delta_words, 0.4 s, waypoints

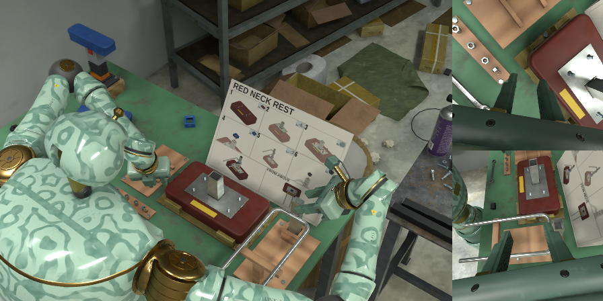R 173 1037 827, -63 67 39, 54 1 84, 47. L -221 1177 1017, 10 95 29, 99 -11 0, 30. Base. Camera 1298, -1 72 70, 100 2 0

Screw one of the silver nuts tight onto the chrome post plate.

R right 0 L left 79 down 64 away 17 tipnear 18 ccw 21 tipleft 3 B500500500
